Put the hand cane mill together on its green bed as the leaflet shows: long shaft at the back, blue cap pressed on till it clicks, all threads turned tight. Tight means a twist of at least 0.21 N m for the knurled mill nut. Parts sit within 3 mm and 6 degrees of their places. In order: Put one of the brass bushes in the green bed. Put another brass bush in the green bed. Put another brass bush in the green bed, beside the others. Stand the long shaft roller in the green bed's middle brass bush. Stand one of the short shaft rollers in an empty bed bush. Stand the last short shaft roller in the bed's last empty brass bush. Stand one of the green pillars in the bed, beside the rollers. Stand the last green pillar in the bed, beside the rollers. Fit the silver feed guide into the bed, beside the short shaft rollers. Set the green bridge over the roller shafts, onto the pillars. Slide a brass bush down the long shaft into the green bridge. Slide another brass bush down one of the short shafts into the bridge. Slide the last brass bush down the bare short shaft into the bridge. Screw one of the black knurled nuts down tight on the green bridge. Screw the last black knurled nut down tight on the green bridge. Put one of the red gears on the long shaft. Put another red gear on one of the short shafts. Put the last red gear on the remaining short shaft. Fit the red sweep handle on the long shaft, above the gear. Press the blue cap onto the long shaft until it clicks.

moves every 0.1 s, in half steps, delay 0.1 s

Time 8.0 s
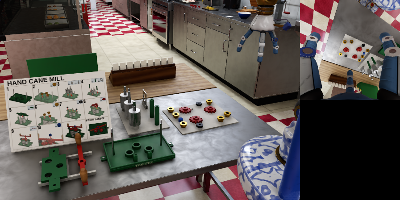C526 R608580516500600500404500473142t500418647i571541647m429541647e620514435

hold
R500494500
R500480500e500482500
R500464500e500464500
R500456500e500456500
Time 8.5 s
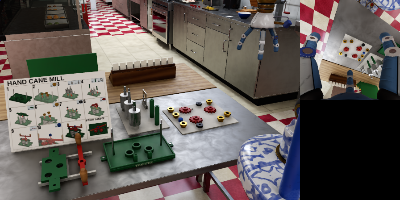C526 R608578516500600500404500473142t500418647i571541647m429541647e620513435

R500460500e500458500
R500470500e500462500
R500486500
R500496500
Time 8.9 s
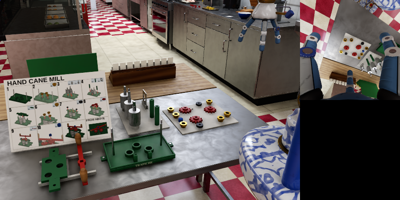C526 R608570516500600500404500473142t500418647i571541647m429541647e620504435

hold
hold
hold
hold
B502504508
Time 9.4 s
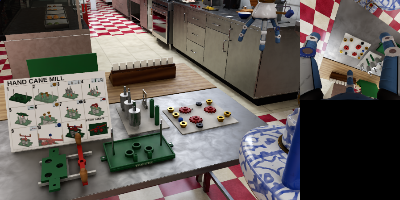C526 R608569516500600500404500473142t500418647i571541647m429541647e620503435

B507511524
B511519540
B514525553
B515528561
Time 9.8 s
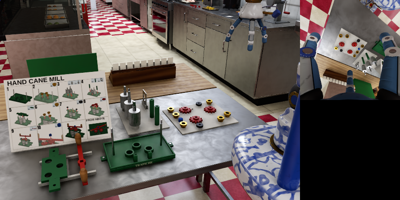C526 R592569516500600500407500464142t500418647i571541647m429541647e613503436

B516529563
B515528559
B513523549
B510516535
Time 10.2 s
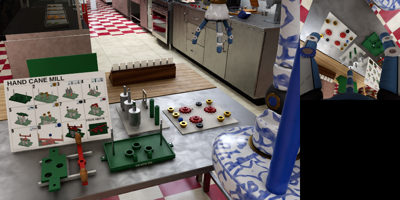C526 R559569510500600500415500448142t500418647i571541647m429541647e595503436

B505509518
B505506505
B513509500
B523515500
